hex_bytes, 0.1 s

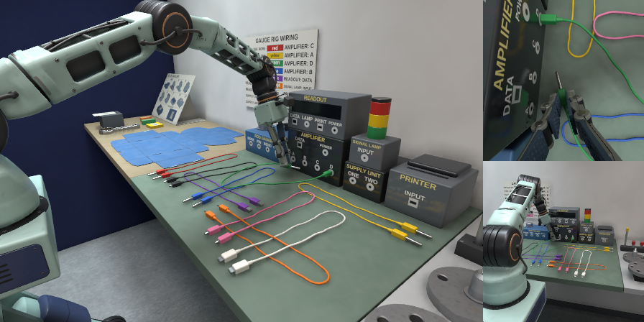R 127 301 825, 27 94 -20, -58 0 -81, 12. Base. Camera 355, -1 35 94, 100 3 0

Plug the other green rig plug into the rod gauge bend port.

8028007F9800800800FFF800800800
